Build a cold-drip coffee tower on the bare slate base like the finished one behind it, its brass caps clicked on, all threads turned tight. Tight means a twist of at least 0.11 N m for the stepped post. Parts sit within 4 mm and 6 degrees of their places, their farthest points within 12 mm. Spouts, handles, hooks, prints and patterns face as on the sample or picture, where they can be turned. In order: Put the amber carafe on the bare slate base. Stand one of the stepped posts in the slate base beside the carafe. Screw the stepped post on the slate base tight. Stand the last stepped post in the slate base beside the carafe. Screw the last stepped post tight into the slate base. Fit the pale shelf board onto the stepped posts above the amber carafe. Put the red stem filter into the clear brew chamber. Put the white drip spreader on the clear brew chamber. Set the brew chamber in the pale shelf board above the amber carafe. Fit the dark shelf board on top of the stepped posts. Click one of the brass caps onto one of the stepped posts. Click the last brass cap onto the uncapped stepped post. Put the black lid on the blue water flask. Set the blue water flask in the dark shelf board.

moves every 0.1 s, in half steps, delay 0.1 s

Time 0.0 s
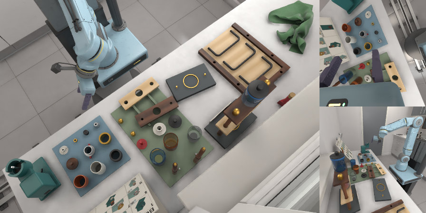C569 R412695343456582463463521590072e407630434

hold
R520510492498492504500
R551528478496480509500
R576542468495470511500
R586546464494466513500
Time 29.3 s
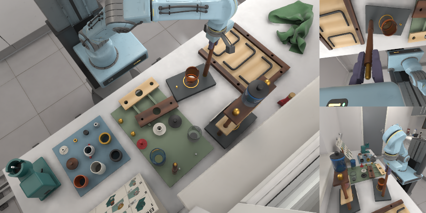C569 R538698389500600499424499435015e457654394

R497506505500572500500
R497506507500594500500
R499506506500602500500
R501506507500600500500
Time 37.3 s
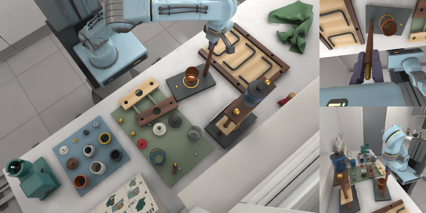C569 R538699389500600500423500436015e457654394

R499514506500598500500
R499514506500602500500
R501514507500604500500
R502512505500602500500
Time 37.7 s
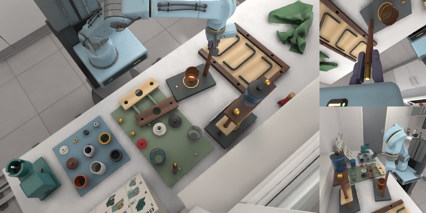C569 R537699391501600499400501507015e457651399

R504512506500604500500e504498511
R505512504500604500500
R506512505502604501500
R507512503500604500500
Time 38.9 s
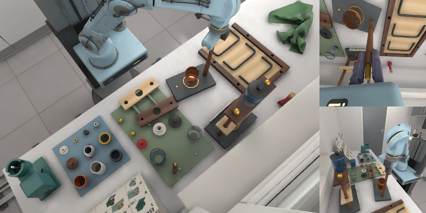C569 R540699392500600500572500569015e461650409

R503510493500604500500
R502510492500604500500
R502510492500604500500e504500506
R500510491500606500500
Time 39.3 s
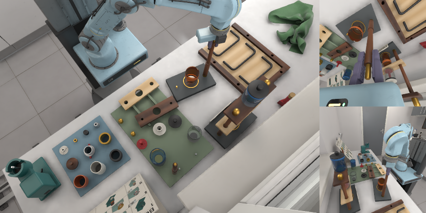C569 R541699391500600500600500510015e462651411

R498510490500606500500
R497510492500602500500
R496510494500602500500
R495510496500602500500
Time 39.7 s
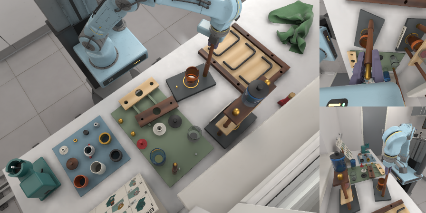C569 R540699389500600500571500430015e463650415

R494510495501604498500
R493510497501606498500
R492510498500606500500
R493508501500604500500
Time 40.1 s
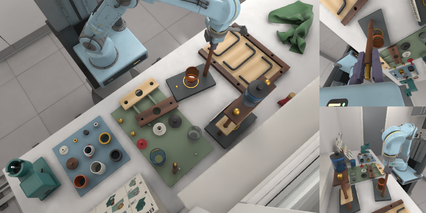C569 R539699389501600500512500401015e463650417

R495508502500604500500
R495506502500598500500
R497506501500562500500
R500506500500526500500
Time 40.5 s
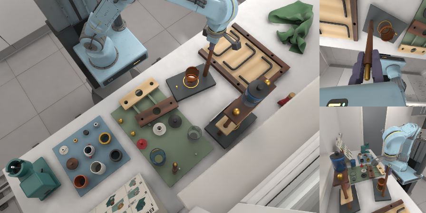C569 R538699389501600500442501419016e463649422

hold
hold
R501506498500500500513
hold
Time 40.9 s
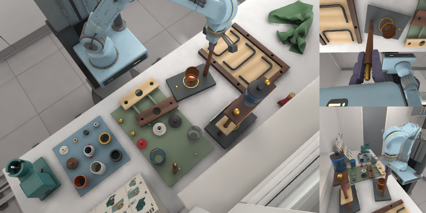C569 R538699389501600500434501425015e463649423

hold
hold
R500498500502496501500
R500494496500468500500
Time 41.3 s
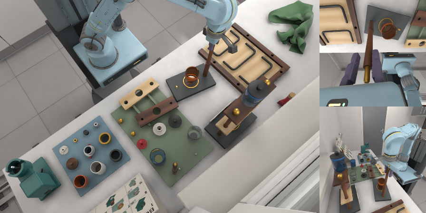C569 R538700389501600500434501425028e464649423

R501492489500436500500
R503492490500420500500
R507498495499420502500
R507500499499418502500
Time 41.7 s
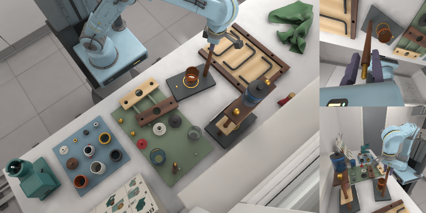C569 R538698387501600500475501403028e464650419

R509500500500420500500
R506500505500420500500e496502480
R505502509500426500472
R501500507500452500500
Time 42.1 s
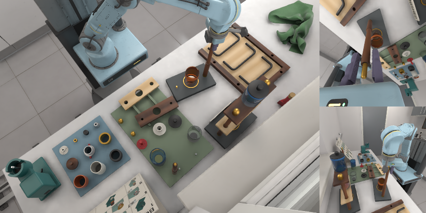C569 R540698388501600500528500404028e464650416

hold
R500500500
hold
hold
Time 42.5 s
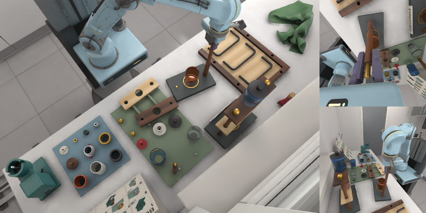C569 R540699389501600500547500412015e463650415

R501502498500508500500
R498506499500542500500
R496512498500578500500
R496514498500562500500
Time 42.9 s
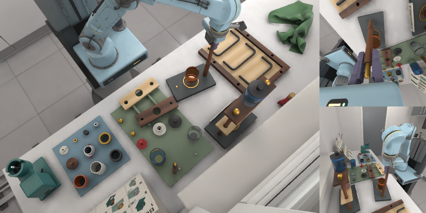C569 R540699389501600500536500407015e463650416

R498514499500526500500
hold
hold
R503508499499502502513
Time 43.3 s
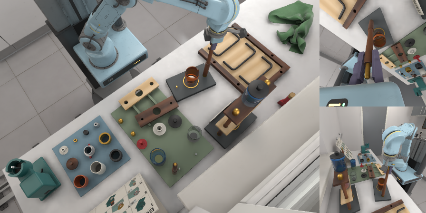C569 R539699389501600500510500400015e463649417

R501504498
R501502494
R500496491
R502498492
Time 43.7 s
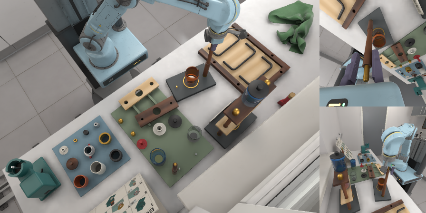C569 R539699388501600500509500400028e464650417

hold
hold
hold
R500478500
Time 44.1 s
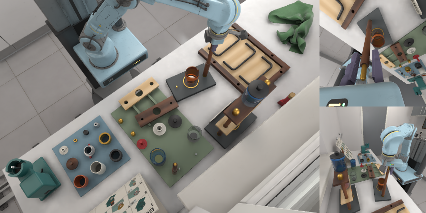C569 R539699387501600500509500400028e464650416

R500456500
R500444500
R498446499500498500500
R486452498496484500500
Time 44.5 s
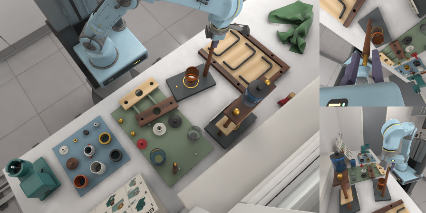C569 R539690387501600500509500400028e464651416

R469462494493468501500
R451482481489450504500
R442502463486436506500
R452510457485432508500
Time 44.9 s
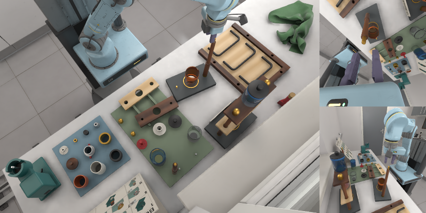C569 R533684385500600495531495405028e459647417

R469512458487432509500
R480514455487428514500
R480514450486426515500
R480516446484424519500
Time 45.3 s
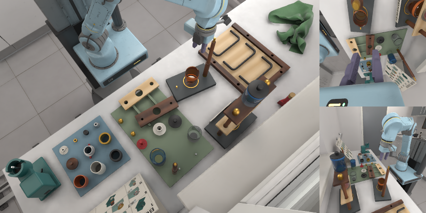C569 R525686376499599484575490434028e452643416

R479516443484424519500
R479518439485426522500
R477518433485426526500
R479520432486426529500
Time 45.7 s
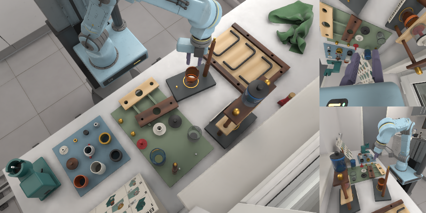C569 R520690363497596472599499487028e449642413

R480520435486428529500
R478518434485430531500
R477518433486430533500
R479520432487430536500
